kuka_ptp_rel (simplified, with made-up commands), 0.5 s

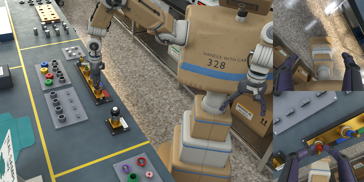R joints -29 142 -79 123 23 13 -80, 85 -590 63, 0 0 -100, -100 -9 1, 17, tips 0 -16 145, 0 17 146. L joints 121 -2 -89 105 -81 29 -70, 282 31 193, 0 0 -100, 0 -100 0, 126, tips 0 75 146, 0 -74 147. Torso joints 500. Base. Camera 1032 -276 828, -77 -10 -63, -16 99 4

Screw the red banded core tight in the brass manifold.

R: PTP_REL {A1 5.42, A2 -1.06, A3 0.75, A4 0.03, A5 -5.86, A6 0.45, A7 61.67}
R: GRIP(2.0)
R: SET_index({index_x 0.0, index_y -1.0, index_z 0.0})
L: PTP_REL {A1 0.02, A2 0.00, A3 -0.03, A4 -0.10, A5 -0.01, A6 0.05, A7 -0.11}
